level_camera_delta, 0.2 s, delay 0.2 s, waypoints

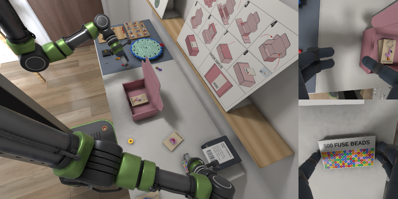R 215 703 64, 14 99 6, 40 -1 -92, 108, tips 0 -63 146, 12 62 147, -12 62 147. L -104 604 605, 39 92 -6, 33 -21 -92, 46, tips 0 32 129, 12 -31 130, -12 -31 130. Base. Camera 723, 3 85 53, 100 -3 0

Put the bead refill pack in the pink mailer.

R500500500500501500486t500506500i500493500m500493500 L500500501501500500501t500501501i500500500m500499500 B500500500
